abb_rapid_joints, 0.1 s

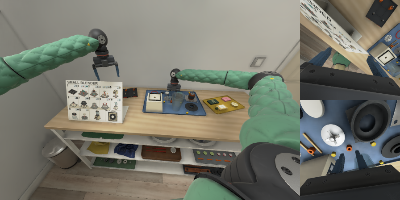R joints 88 70 -99 96 -80 86 -120, 716 -533 59, -20 15 -97, -59 -81 0, 34. L joints 95 20 -79 90 -86 102 -109, 798 -56 321, 0 0 -100, 0 -100 0, 110. Torso joints 706. Base. Camera 143 -42 598, 71 -33 -62, -42 -91 0
T_ROB_R: MoveAbsJ [88.4,70.1,-99.2,95.6,-79.5,85.8,-119.9], vmax, fine, tool0;
T_ROB_R: g_MoveTo 33.8;
T_ROB_L: MoveAbsJ [94.6,20.2,-78.9,90.0,-86.1,102.5,-109.4], vmax, fine, tool0;
T_ROB_L: g_MoveTo 110.0;
Set_torso [706.3];
Set_base [0.0,0.0,0.0];

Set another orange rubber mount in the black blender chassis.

T_ROB_R: MoveAbsJ [87.6,69.8,-99.3,95.3,-79.8,85.1,-120.1], vmax, fine, tool0;
T_ROB_L: MoveAbsJ [94.6,20.2,-78.9,89.8,-86.1,102.5,-109.5], vmax, fine, tool0;
